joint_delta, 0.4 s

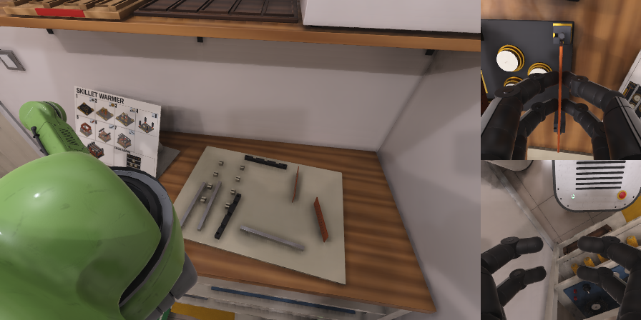R joints -4 -42 -5 134 147 104 62, 172 -189 768, 1 0 -100, 0 100 0, 34, tips 19 -25 130, 18 25 131, -18 25 131, -18 -25 130. L joints 83 37 43 25 130 133 -102, 147 769 997, -2 -2 -100, 86 51 -3, 0, tips 19 6 146, 18 -8 146, -18 -8 146, -18 6 146. Torso joints 752. Base. Head 39 46. Camera 93 54 1600, 54 44 -72, 63 -77 0

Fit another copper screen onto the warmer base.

R501500500500500500500500t500500500i500500500m500500500r500500500 L501493489512514485510500t500489495i499516492m499515493r499486493 B500500500 E499500
